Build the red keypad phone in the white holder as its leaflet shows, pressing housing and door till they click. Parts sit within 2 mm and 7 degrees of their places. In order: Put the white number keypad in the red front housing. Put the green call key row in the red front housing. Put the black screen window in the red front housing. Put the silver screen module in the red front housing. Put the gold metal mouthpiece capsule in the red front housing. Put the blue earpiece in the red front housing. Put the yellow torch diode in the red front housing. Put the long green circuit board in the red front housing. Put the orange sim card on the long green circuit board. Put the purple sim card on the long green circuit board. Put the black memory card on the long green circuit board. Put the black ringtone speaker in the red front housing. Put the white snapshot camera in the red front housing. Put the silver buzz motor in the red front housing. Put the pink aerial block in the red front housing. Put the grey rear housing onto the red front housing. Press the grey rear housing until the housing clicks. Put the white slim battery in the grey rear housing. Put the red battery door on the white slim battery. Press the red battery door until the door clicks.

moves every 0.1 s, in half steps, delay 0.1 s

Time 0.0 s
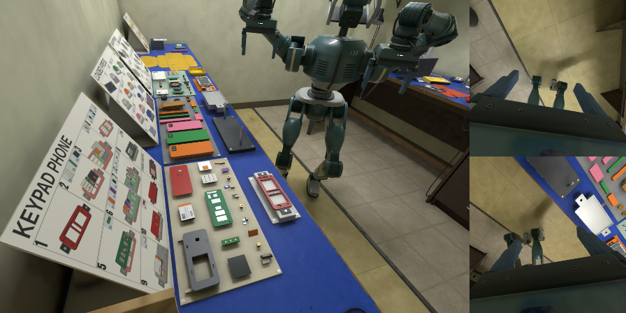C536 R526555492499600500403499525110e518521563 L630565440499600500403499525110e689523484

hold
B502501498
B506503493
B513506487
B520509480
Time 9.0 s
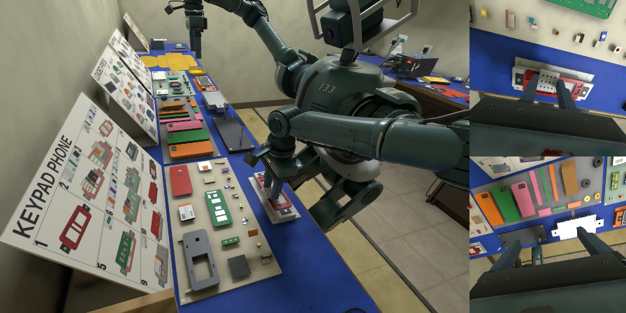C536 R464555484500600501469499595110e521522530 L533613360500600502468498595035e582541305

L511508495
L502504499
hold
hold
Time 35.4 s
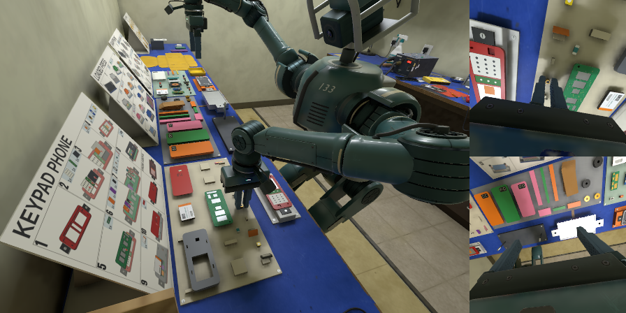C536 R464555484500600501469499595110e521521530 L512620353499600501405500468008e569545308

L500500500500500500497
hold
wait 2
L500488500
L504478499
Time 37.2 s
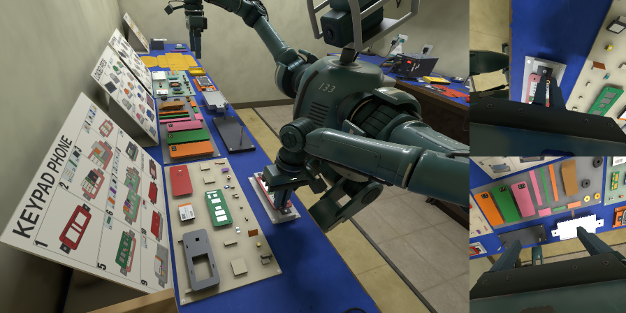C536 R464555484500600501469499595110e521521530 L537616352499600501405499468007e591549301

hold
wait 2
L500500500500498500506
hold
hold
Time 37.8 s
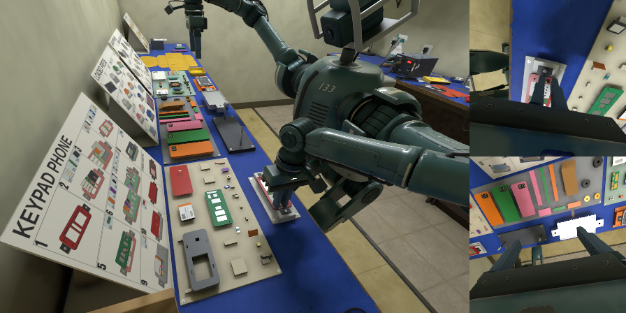C536 R464555484500600501469499595110e521521530 L537616352499600501405500468013e591549301

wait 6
L499500498
L497502500
L496502498
L496500498
hold
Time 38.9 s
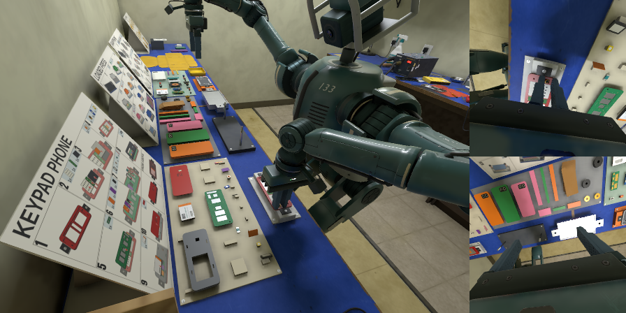C536 R464555484500600501469499595110e521521530 L536616352499600501405500468013e591549301

hold
L503500500
L504498502
hold
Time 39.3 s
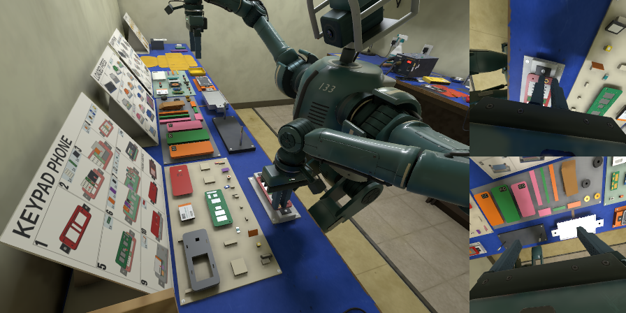C536 R464555484500600501469499595110e521521530 L536616352499600501405500468013e591549301

hold
hold
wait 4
L484492509500516500500
L467486519500536500500
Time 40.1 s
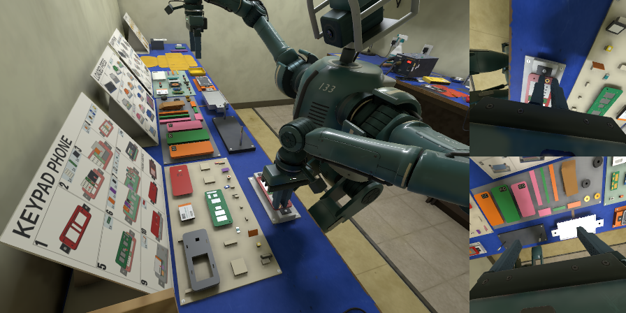C536 R464555484500600501469499595110e521521530 L536616352499600501405500469013e591549301

L451490527500552500500
L440498533500560500500e425474526
L434500535500564500500e423476530
L434500535500566500500e426486530
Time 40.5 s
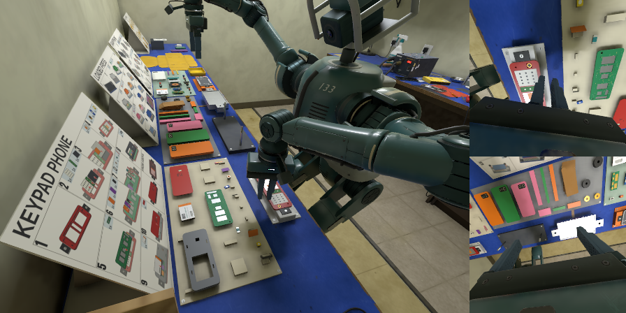C536 R464555484500600501469499595110e521521530 L525614358500600501400500508013e579544305

L434506535500568500500e429496531
L435512536501568502500e431506531
L435514536501566502500e434508535
L435514533500564500500
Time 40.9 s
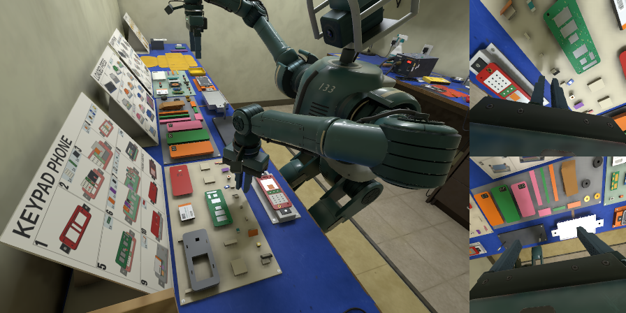C536 R464555484500600501469499595110e521521530 L511616366500600501417499556013e563543312

L446514528500554500500
L459512522501542502500
L479506512501524502500
L493502505
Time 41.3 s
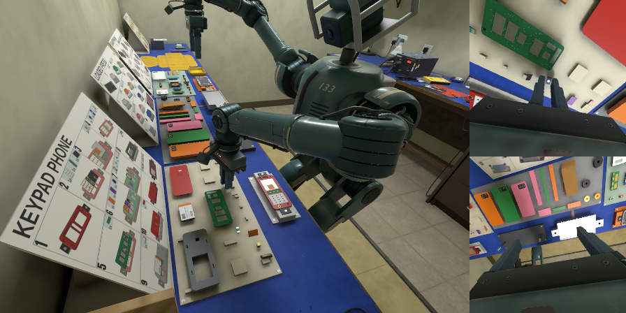C536 R464555484500600501469499595110e521521530 L500619372500600501443499582013e551546319

hold
hold
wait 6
L502508499
L502514499
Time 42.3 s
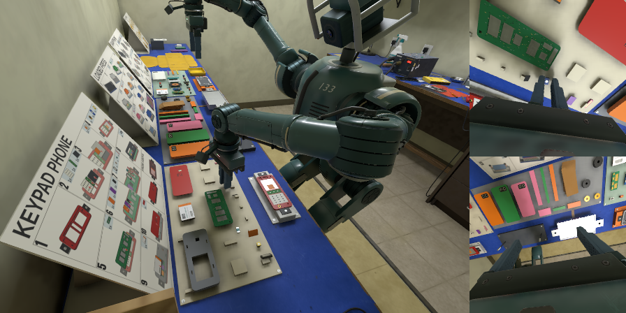C536 R464555484500600501469499595110e521521530 L500619372500600502444499583013e551546320

L499514498
L499510498
L500506500
L501502502500498500500
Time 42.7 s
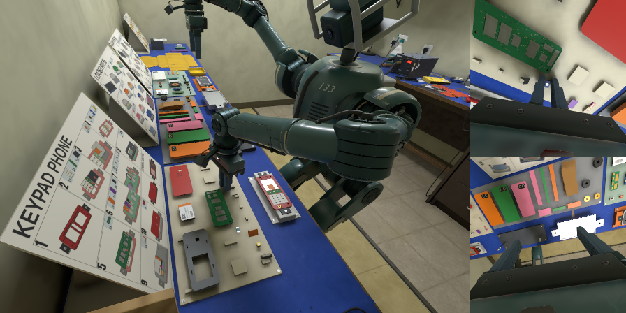C536 R464555484500600501469499595110e521521530 L500621371500600501444499583013e550547319

hold
L500500500500500500497
L500500500500500500496
hold
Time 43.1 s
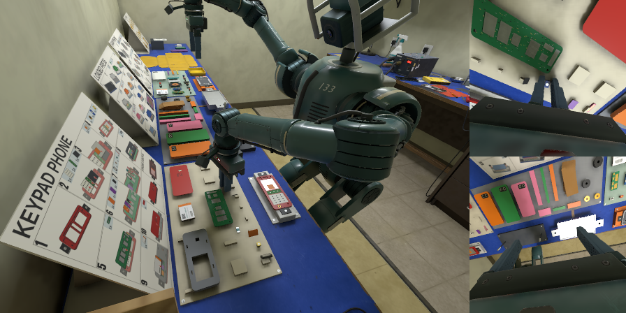C536 R464555484500600501469499595110e521521530 L500622372500600501443499582011e550548319

L500500500500500500497
hold
hold
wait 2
L500486500
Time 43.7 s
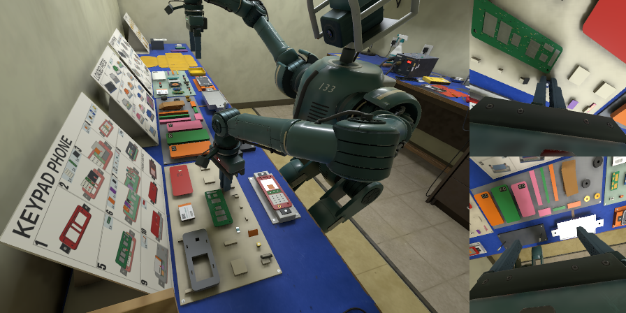C536 R464555484500600501469499595110e521521530 L500622372500600501443499582008e550548319

L503474500500502500500
L521474505500506500500
L541478510500512500500e520482491
L562480518500518500500e528478488
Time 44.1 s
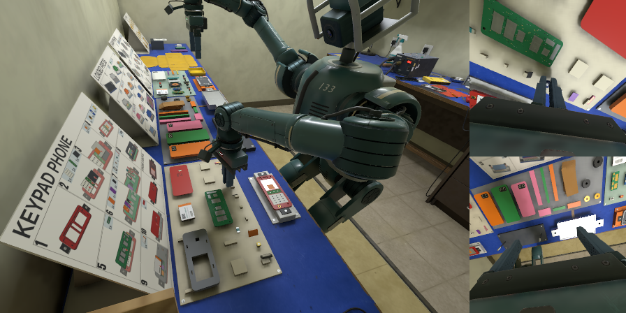C536 R464555484500600501469499595110e521521530 L503617372500600501446499584008e552546319

L575480520500522500500
L582488523499522498500
L581494521499522498500
L567500519500520500500
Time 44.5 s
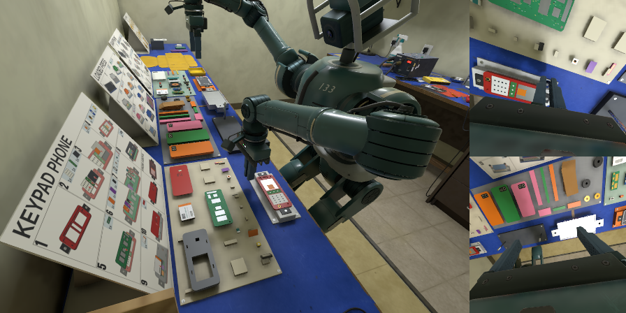C536 R464555484500600501469499595110e521522530 L519614377500600501460499592008e558542316

L552506515502514499500
L529512509502508499500
L510516503
L500512500499500498500
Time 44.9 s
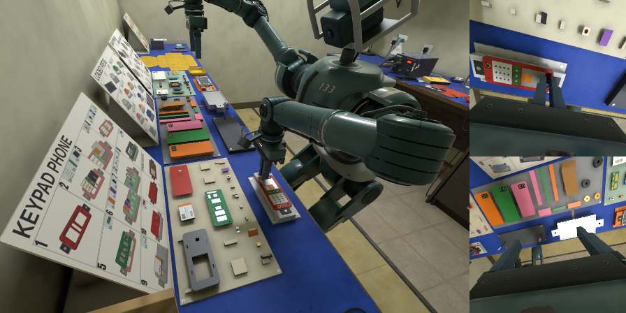C536 R464555484500600501469499595110e521522530 L529615379500600502469498595008e561543313

hold
hold
hold
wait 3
L500500500500500500505
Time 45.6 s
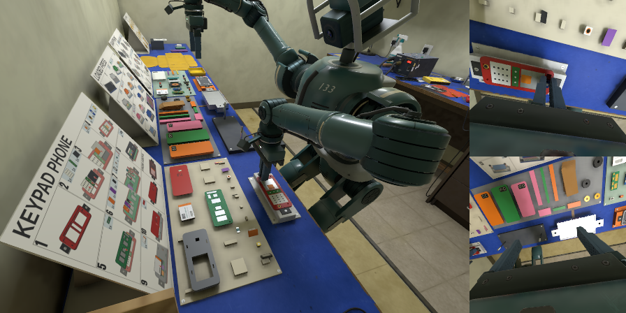C536 R464555484500600501469499595110e521522530 L529616379501600501468499595008e560543314

hold
hold
hold
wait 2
L498492477e524496485
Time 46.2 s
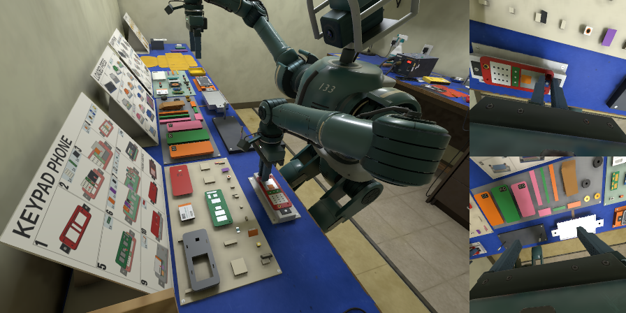C536 R464555484500600501469499595110e521522530 L529616379501600501468499595013e560543314

L494484450e546500475
L491488425e562510466
L488496410500500500503
L488500403
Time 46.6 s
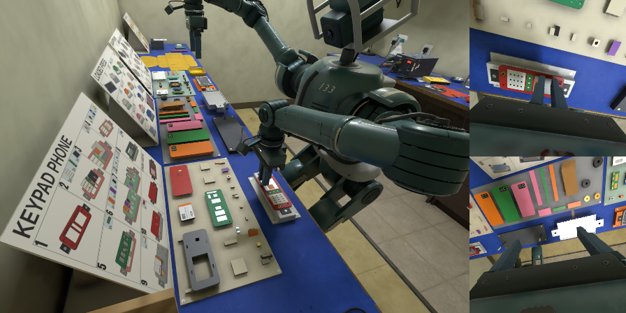C536 R464555484500600501469499595110e521522530 L527614370500600501468499595013e569544309

L488502400500498500500
L488502403
L488504403
L488508403e537518491
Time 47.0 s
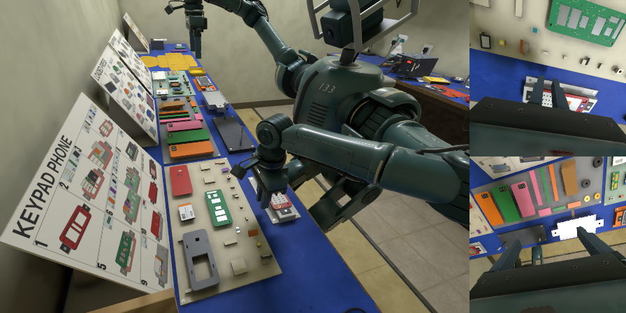C536 R464555484500600501469499595110e521522530 L524614349500600502468498595016e583550302

L489510408e530514494
L491510421e524510495
L493510439
L494506467
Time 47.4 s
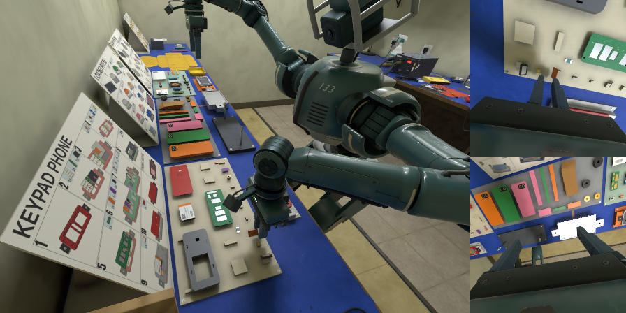C536 R464555484500600501469499595110e521522530 L522616329500600502468498595016e590554300

L497502490499498498500
hold
L501498502500500500500
hold
